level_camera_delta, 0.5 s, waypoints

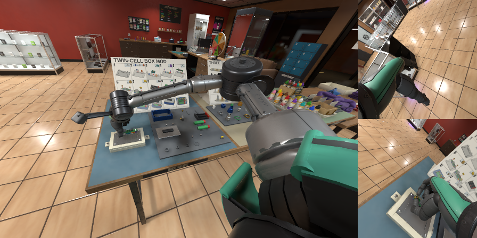R -219 364 375, -3 100 4, -56 -5 83, 4, tips 20 32 106, 19 59 108, 7 44 73, -10 41 65, -22 40 59. L -543 101 -4, 0 100 0, 95 0 -31, 96, tips 15 12 123, 21 -106 124, 4 -106 125, -13 -107 122, -28 -104 102. Base. Head -40 30. Camera 398, 5 59 81, 100 -9 0

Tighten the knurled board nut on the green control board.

R500500500500500500496t492505499i507494499m500500500r500500499l500500500 L500500500 B500500500
